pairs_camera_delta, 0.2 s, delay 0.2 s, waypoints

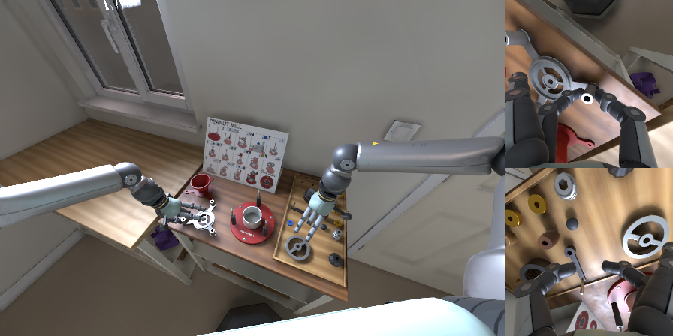R 246 194 667, -1 70 72, -66 53 -53, 35, tips 0 -27 129, 23 103 129, 0 25 131, -23 102 129. L -292 222 715, 24 65 72, -96 28 7, 12, tips 0 17 144, 23 -92 138, 0 -13 146, -23 -92 137. Base. Camera 694, 0 -70 -71

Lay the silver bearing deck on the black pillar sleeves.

R: position x=+0 y=+0 z=+0 grip=+1 thumb thumb_x=+0 thumb_y=+0 thumb_z=+0 index index_x=+0 index_y=+1 index_z=+0 middle middle_x=+0 middle_y=-1 middle_z=+0 ring ring_x=+0 ring_y=+0 ring_z=+0 | L: position x=+0 y=-2 z=-2 rotation rx=-0.2 ry=-0.1 rz=+0.0 grip=-12 thumb thumb_x=+0 thumb_y=-18 thumb_z=-8 index index_x=+0 index_y=+9 index_z=+5 middle middle_x=+0 middle_y=+27 middle_z=-14 ring ring_x=+0 ring_y=+12 ring_z=+7 | base forward=+0 left=+0 turn_left=+0.0
